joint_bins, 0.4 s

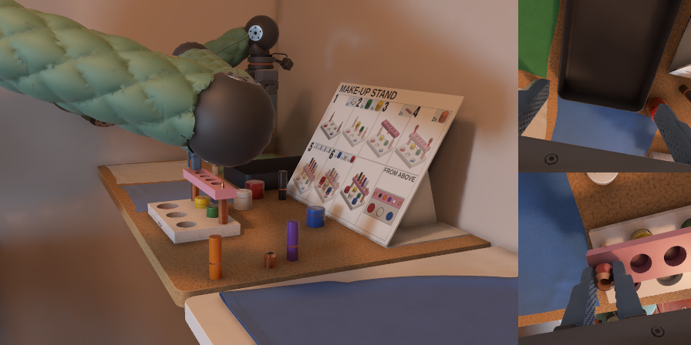R joints 69 33 -79 119 -107 97 -97, 623 -18 108, 0 0 -100, 0 -100 0, 19. L joints 58 28 -44 91 58 -116 44, 859 175 174, 0 0 -100, 0 -100 0, 110. Torso joints 682. Base. Camera 282 -1177 354, 38 90 -22, 92 -39 0

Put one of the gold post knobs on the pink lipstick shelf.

129 128 129 129 130 129 129 0 128 128 128 129 128 128 128 255 128 128 128 128
